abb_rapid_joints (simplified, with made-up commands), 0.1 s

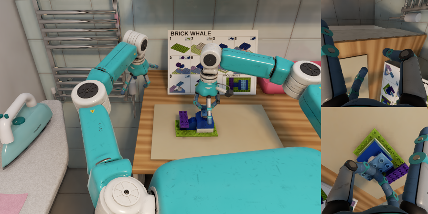R joints 107 30 -72 75 103 -97 -14, 495 -31 103, 0 0 -100, 13 99 0, 0, tips 0 -6 111, 93 0 111, 0 4 112, -96 0 109. L joints 102 41 -68 53 -95 85 72, 680 201 139, 36 -4 -93, 74 62 26, 46, tips 0 30 123, 94 0 110, 0 -29 123, -97 0 108. Torso joints 299. Base. Camera -261 229 667, 81 -10 -58, -13 -99 -1
T_ROB_R: MoveAbsJ [107.0,29.9,-71.6,75.0,102.9,-97.4,-14.0], v10, fine, tool0;
T_ROB_R: g_MoveTo 0.0;
T_ROB_R: Set_thumb [0.0,-5.8,111.2];
T_ROB_R: Set_index [93.0,0.0,111.4];
T_ROB_R: Set_middle [0.0,4.1,111.6];
T_ROB_R: Set_ring [-96.3,0.0,108.6];
T_ROB_L: MoveAbsJ [102.2,40.6,-67.8,53.4,-95.3,85.2,72.4], v10, fine, tool0;
T_ROB_L: g_MoveTo 45.8;
T_ROB_L: Set_thumb [0.0,29.7,123.2];
T_ROB_L: Set_index [94.3,0.0,110.3];
T_ROB_L: Set_middle [0.0,-29.4,123.0];
T_ROB_L: Set_ring [-96.7,0.0,108.2];
Set_torso [298.5];
Set_base [0.0,0.0,0.0];

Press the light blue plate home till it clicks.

T_ROB_R: MoveAbsJ [105.6,29.7,-72.1,75.8,102.0,-96.2,-13.7], v80, fine, tool0;
T_ROB_R: g_MoveTo 0.2;
T_ROB_R: Set_thumb [0.0,-2.5,108.6];
T_ROB_R: Set_index [93.5,0.0,110.4];
T_ROB_R: Set_middle [0.0,-2.3,107.1];
T_ROB_R: Set_ring [-93.8,0.0,110.6];
T_ROB_L: MoveAbsJ [102.2,40.4,-67.8,52.9,-95.3,85.2,72.1], v20, fine, tool0;
T_ROB_L: g_MoveTo 45.9;
T_ROB_L: Set_thumb [0.0,29.5,123.1];
T_ROB_L: Set_index [96.9,0.0,107.7];
T_ROB_L: Set_middle [0.0,-29.6,123.0];
T_ROB_L: Set_ring [-96.6,0.0,108.2];
Set_base [-0.1,0.0,0.0];
